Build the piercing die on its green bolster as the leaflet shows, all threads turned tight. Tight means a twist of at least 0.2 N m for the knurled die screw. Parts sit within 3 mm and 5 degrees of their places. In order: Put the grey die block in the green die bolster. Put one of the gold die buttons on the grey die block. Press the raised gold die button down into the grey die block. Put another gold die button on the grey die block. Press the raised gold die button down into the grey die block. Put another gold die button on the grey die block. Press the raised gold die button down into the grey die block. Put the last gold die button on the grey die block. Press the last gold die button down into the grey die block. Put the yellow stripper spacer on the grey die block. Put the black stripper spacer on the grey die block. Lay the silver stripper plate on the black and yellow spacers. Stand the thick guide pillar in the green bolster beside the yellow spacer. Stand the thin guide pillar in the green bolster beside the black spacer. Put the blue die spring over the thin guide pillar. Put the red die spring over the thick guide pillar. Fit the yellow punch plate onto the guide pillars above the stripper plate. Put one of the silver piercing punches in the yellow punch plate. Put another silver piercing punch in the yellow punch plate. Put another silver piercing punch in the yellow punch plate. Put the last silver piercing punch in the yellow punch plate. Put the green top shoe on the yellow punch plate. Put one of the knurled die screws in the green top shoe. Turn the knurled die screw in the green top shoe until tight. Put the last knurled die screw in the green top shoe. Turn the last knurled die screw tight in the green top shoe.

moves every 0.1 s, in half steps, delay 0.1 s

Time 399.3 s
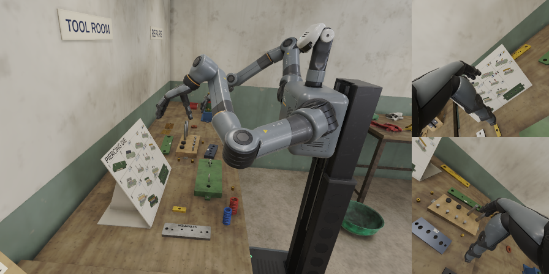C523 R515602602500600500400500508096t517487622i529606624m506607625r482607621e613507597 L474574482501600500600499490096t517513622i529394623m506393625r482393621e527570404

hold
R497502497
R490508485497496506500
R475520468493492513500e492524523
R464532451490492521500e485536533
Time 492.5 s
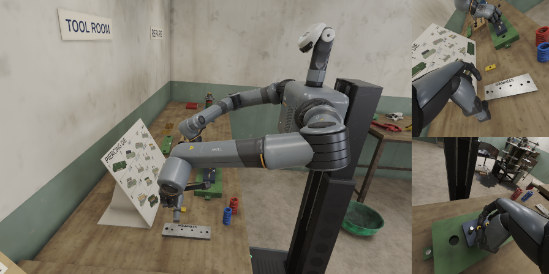C523 R513646517517595527567509427003t518530608i525554609m506545563r486543556e544580581 L482633410502600498528497404035t517488612i527418613m506456575r487460567e564550368

R501496504t500499500i500501500
R501488504t500498500i500502500
R500482503t500497500i500503500
R497482503496500501500t500496500i500504500m500500501
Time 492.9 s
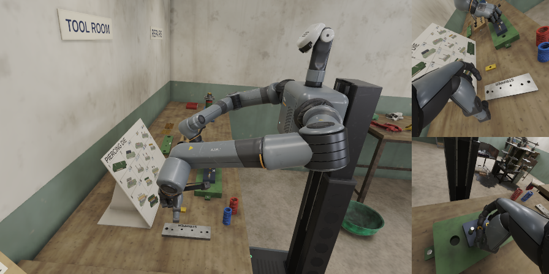C523 R513645517518595527567508426004t518530608i525555609m506545563r486543556e544580582 L482633410502600498528497404035t517488612i527418613m506456575r487460567e564550368

R493486507492498506500t500492500i501511500m500499505r500499505
R489490511487498510500t500488500i502515500m500498507r500497506
R485496513483498514500t500486504i502518499m500498508r500499506
R482498516480500514500t499487507i501515503m500500506r500499505
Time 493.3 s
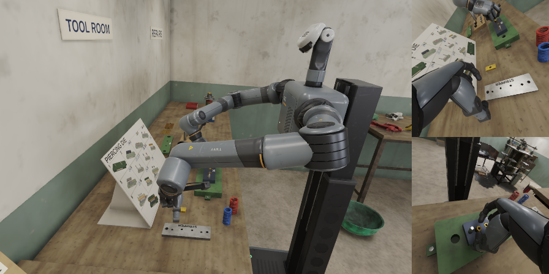C523 R512642518513597522568507427016t518522608i526566609m506544567r487542560e546578585 L482633410502600498528497404035t517488612i527418613m506456575r487460567e564550368

R482500516480498514500t499493505i501510504m500501504r500499505
R482500516482498516500t499498500m500501503
R485500513485500513500t500501498
R489500509487500510500
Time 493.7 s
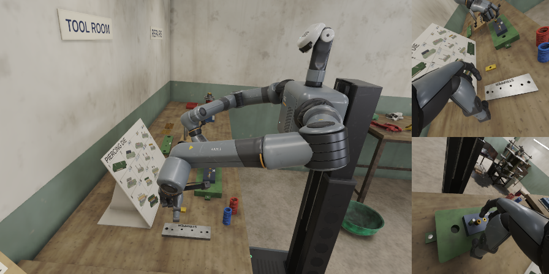C523 R507642521502600508568504427035t517511613i527581613m506544574r487540566e551579591 L482633410502600498528497404035t517488612i527418613m506456575r487460567e564550368

R494500506
hold
hold
R499500499
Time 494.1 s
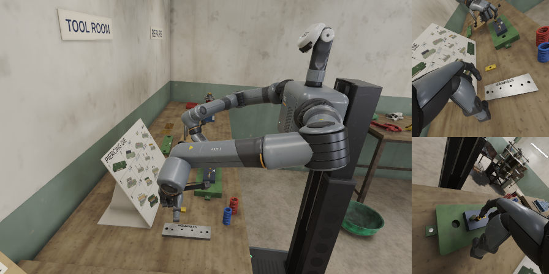C523 R505642522498600502568503427034t517512612i527581613m506544575r487540566e553579593 L482633410502600498528497404035t517488612i527418613m506456575r487460567e564550368

R499502499
R499506499499500501500
R499510496
R500514497
